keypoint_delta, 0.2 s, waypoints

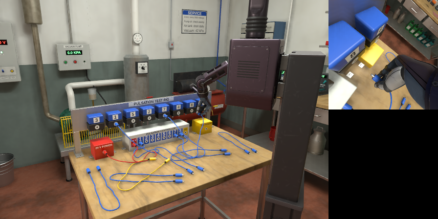R 220 431 1379, -37 92 -10, 80 37 47, 8, tips 14 21 105, 18 42 106, 3 42 106, -10 38 102, -23 40 92. Base. Camera 1414, 0 28 96, 100 0 0

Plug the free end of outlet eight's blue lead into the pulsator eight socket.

R487500529512504493499498486t501524493i498487494m500494497r500499499l500501500
